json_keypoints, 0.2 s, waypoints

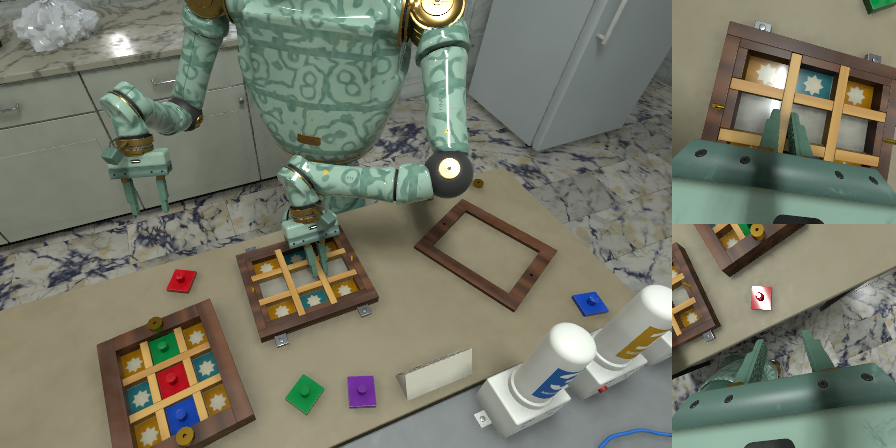R 440 -259 133, 39 16 -91, 42 -91 2, 50. L 416 109 25, 38 30 -87, 62 -78 0, 13. Base. Camera 919 288 761, -65 -18 -74, -28 96 1
{"right": {"points": [393.9, -278.2, 241.6, 425.6, -227.1, 132.0, 455.2, -290.5, 133.3]}, "left": {"points": [370.4, 72.6, 130.0, 426.5, 95.8, 25.2, 406.2, 121.4, 25.1]}, "base": [0.0, 0.0, 0.000]}

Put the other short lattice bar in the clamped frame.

{"right": {"points": [395.7, -278.5, 242.2, 426.7, -226.7, 132.8, 456.1, -290.2, 133.4]}, "left": {"points": [369.9, 73.1, 130.1, 430.6, 91.1, 25.7, 402.2, 126.9, 25.3]}, "base": [0.3, -0.1, -0.001]}
